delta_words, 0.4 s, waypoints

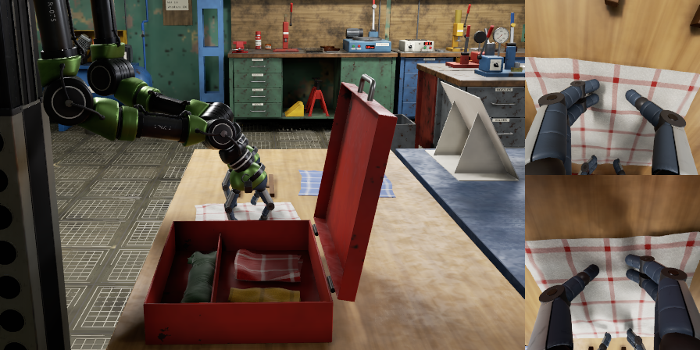R -34 519 1434, 0 100 0, -99 0 -11, 37, tips 0 -28 146, 12 26 146, -12 27 146. L -53 521 1623, 0 100 0, 100 0 10, 37, tips 0 27 145, 12 -26 147, -12 -26 147. Base. Camera 545, 0 27 96, 100 0 0

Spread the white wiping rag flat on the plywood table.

R down 8 away 1 tipaway 0t500500500i500500500m500499500 L right 1 down 8 ccw 1t500500500i500500500m500500500 B500501500
